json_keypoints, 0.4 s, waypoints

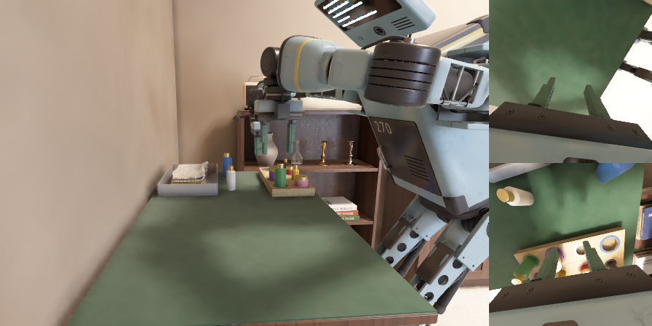R 493 -288 128, 0 0 -100, 0 -100 0, 47. L 498 153 212, 0 0 -100, -99 -10 0, 55. Base. Camera 643 916 338, -8 -98 -21, -100 8 0
{"right": {"points": [493.2, -287.6, 248.5, 492.7, -254.6, 128.3, 492.5, -321.5, 128.6]}, "left": {"points": [498.6, 153.2, 332.5, 460.9, 148.9, 212.6, 535.7, 156.5, 212.4]}, "base": [0.0, 0.0, 0.000]}

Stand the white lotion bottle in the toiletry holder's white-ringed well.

{"right": {"points": [599.5, -201.9, 237.3, 600.4, -168.2, 117.3, 600.2, -235.1, 117.2]}, "left": {"points": [498.7, 153.4, 332.0, 461.0, 149.0, 212.2, 535.8, 156.6, 211.9]}, "base": [0.1, -0.1, 0.000]}
